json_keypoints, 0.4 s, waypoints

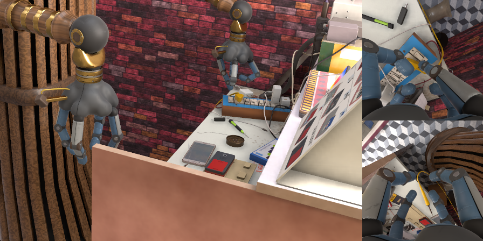R 214 -284 175, 0 0 -100, -18 98 0, 50, tips 0 -35 179, 35 0 178, 0 34 179, -34 0 179. L 324 543 101, 0 0 -100, -95 -31 0, 15, tips 0 0 179, 35 0 132, 0 -35 132, -34 0 132. Base. Camera 768 -1167 739, -32 85 -41, 92 38 8
{"right": {"points": [214.7, -283.6, 295.1, 220.3, -317.9, 175.1, 208.0, -249.4, 175.1], "thumb": [0.0, -34.7, 179.3], "index": [34.5, -0.1, 178.4], "middle": [0.1, 34.5, 178.7], "ring": [-34.3, -0.4, 178.8]}, "left": {"points": [323.7, 542.9, 220.5, 307.0, 537.7, 100.5, 340.5, 548.5, 100.5], "thumb": [0.0, 0.1, 178.9], "index": [34.6, -0.3, 132.1], "middle": [0.1, -34.7, 132.1], "ring": [-34.0, 0.0, 131.8]}, "base": [0.0, 0.0, 0.000]}

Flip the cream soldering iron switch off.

{"right": {"points": [214.6, -283.4, 295.2, 220.1, -317.4, 175.2, 207.9, -249.2, 175.3], "index": [34.0, 0.7, 178.5], "middle": [0.6, 34.1, 178.1], "ring": [-34.2, -0.3, 178.8]}, "left": {"points": [323.9, 540.8, 219.6, 307.2, 535.7, 99.6, 340.6, 546.4, 99.7], "thumb": [0.0, -0.4, 178.5], "index": [34.7, -0.4, 132.0], "middle": [0.1, -34.8, 132.0], "ring": [-33.3, 0.5, 132.6]}, "base": [-0.1, -0.1, 0.000]}
